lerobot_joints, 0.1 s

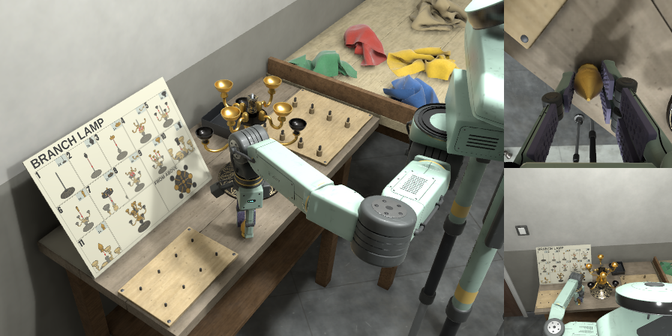R joints -78 104 90 122 78 82 -67, 619 112 23, 0 0 -100, 40 -92 1, 28. Torso joints 610. Base. Camera 405 1016 981, 17 -75 -64, -97 -24 2
{"j1.pos": -78.0, "j2.pos": 104.2, "j3.pos": 89.7, "j4.pos": 122.0, "j5.pos": 77.8, "j6.pos": 82.4, "j7.pos": -66.9, "grip.pos": 23, "t1.pos": 609.5, "forward.pos": 0.0, "left.pos": 0.0, "turn_left.pos": 0.0}

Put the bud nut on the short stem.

{"j1.pos": -78.4, "j2.pos": 105.5, "j3.pos": 87.3, "j4.pos": 121.3, "j5.pos": 75.4, "j6.pos": 83.9, "j7.pos": -66.1, "grip.pos": 14, "t1.pos": 609.6, "forward.pos": 0.0, "left.pos": 0.1, "turn_left.pos": 0.0}
